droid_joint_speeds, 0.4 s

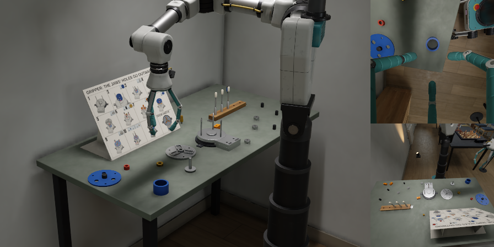R joints 97 12 -108 91 -84 74 117, 450 87 251, 0 0 -100, -76 64 0, 66, tips 0 -39 200, 34 20 199, -34 20 199. Torso joints 493. Base. Camera -204 1749 1043, 29 -87 -40, -95 -32 1

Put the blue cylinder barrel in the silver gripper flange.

[-0.07, 0.02, 0.07, 0.01, -0.08, 0.05, 0.02, 0.63, 0.000, 0.000, 0.000, 0.000, 0.000, 0.000, 0.000, 0.000, 0.000, -0.092, 0.000, 0.000, 0.000]
